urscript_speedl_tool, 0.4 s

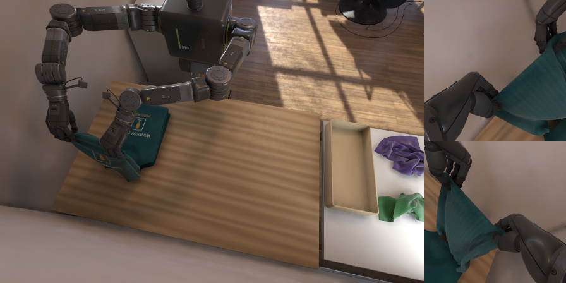R -540 755 376, -1 99 -14, -3 -14 -99, 2, tips 21 62 116, 23 81 129, 3 77 126, -12 76 122, -27 78 109. L -372 754 290, -16 95 -27, 50 32 81, 4, tips 14 -31 125, 21 -51 126, 3 -50 126, -13 -48 122, -28 -48 109. Base. Camera 1070, -1 92 40, 100 1 0

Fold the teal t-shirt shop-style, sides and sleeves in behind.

speedl(in_tool([0.019, -0.004, 0.007, 0.01, 0.00, -0.03]), a=5) # right
rq_move(255) # right
set_thumb([0.000, 0.000, 0.000]) # right
set_index([0.000, 0.000, 0.000]) # right
set_middle([0.000, 0.000, 0.000]) # right
set_ring([0.000, 0.000, 0.000]) # right
set_little([0.000, 0.000, 0.000]) # right
speedl(in_tool([-0.015, 0.018, 0.001, 0.00, -0.01, -0.02]), a=5) # left
rq_move(255) # left
set_thumb([0.000, 0.000, 0.000]) # left
set_index([0.000, 0.000, 0.000]) # left
set_middle([0.000, 0.000, 0.000]) # left
set_ring([0.000, 0.000, 0.000]) # left
set_little([0.000, 0.000, 0.000]) # left
set_base([0.000, 0.000, 0.000])
